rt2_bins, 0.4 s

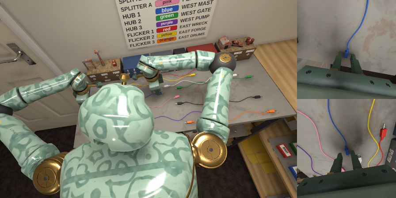R 502 -141 39, 0 -17 -98, 100 -1 0, 26. L 505 248 25, 0 17 -99, -100 1 0, 26. Base. Camera 68 -95 692, 51 2 -86, -13 -99 -9

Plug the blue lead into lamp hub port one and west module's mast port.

0 128 128 128 128 128 128 194 129 128 124 128 128 128 195 128 128 128
